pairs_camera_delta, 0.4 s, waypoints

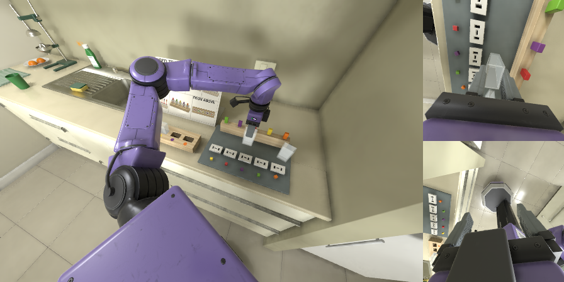R 361 201 155, 0 64 77, 15 76 -63, 94. L 165 -41 597, 0 65 76, 38 -71 60, 31. Head 46 50. Camera 567, 0 -64 -77

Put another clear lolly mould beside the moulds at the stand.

R: position x=-1 y=+0 z=+0 | L: position x=-138 y=-22 z=+16 grip=-4
